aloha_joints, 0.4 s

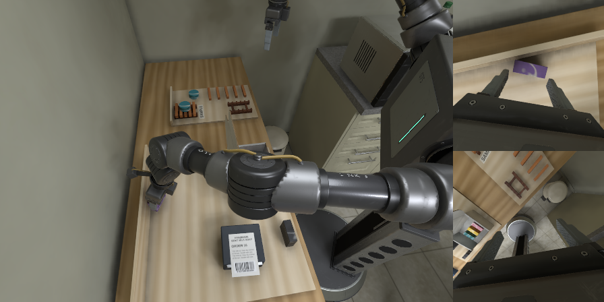R joints 133 21 -130 82 -74 42 142, 577 -268 1261, 0 0 -100, 0 -100 0, 110. L joints 92 23 -119 47 -55 10 -53, 738 360 984, 29 3 -96, 11 -99 0, 79. Torso joints 837. Base. Camera 398 598 1680, 24 -57 -79, -92 -39 1
[1.602, 0.407, -2.080, 0.817, -0.962, 0.183, -0.928, 0.72, 2.316, 0.369, -2.274, 1.434, -1.300, 0.730, 2.486, 1.00, 0.837, 0.000, 0.000, 0.000]

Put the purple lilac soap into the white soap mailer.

[1.514, 0.329, -2.119, 0.628, -0.900, 0.254, -0.975, 0.72, 2.317, 0.370, -2.273, 1.436, -1.300, 0.729, 2.488, 1.00, 0.837, 0.000, 0.000, 0.000]
